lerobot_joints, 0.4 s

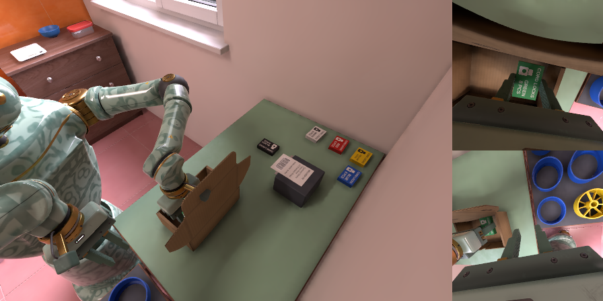R joints 151 36 -106 126 -102 89 -96, 473 -113 180, 33 4 -94, -38 -91 -17, 30. L joints 118 23 -94 100 118 -98 84, 568 50 74, 19 -7 -98, -39 -92 0, 49. Torso joints 146. Base. Camera 775 -197 686, -22 62 -75, 96 27 -6
{"right_j1.pos": 151.1, "right_j2.pos": 35.8, "right_j3.pos": -106.4, "right_j4.pos": 126.0, "right_j5.pos": -102.3, "right_j6.pos": 89.5, "right_j7.pos": -95.6, "right_grip.pos": 28, "left_j1.pos": 117.8, "left_j2.pos": 23.2, "left_j3.pos": -94.0, "left_j4.pos": 99.6, "left_j5.pos": 118.3, "left_j6.pos": -97.8, "left_j7.pos": 83.8, "left_grip.pos": 44, "t1.pos": 146.2, "forward.pos": 0.0, "left.pos": 0.0, "turn_left.pos": 0.0}

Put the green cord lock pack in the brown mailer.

{"right_j1.pos": 151.1, "right_j2.pos": 35.8, "right_j3.pos": -106.4, "right_j4.pos": 126.0, "right_j5.pos": -102.3, "right_j6.pos": 89.5, "right_j7.pos": -95.7, "right_grip.pos": 28, "left_j1.pos": 112.2, "left_j2.pos": 23.1, "left_j3.pos": -95.7, "left_j4.pos": 99.9, "left_j5.pos": 110.7, "left_j6.pos": -93.9, "left_j7.pos": 83.3, "left_grip.pos": 41, "t1.pos": 146.2, "forward.pos": 0.0, "left.pos": 0.0, "turn_left.pos": 0.0}
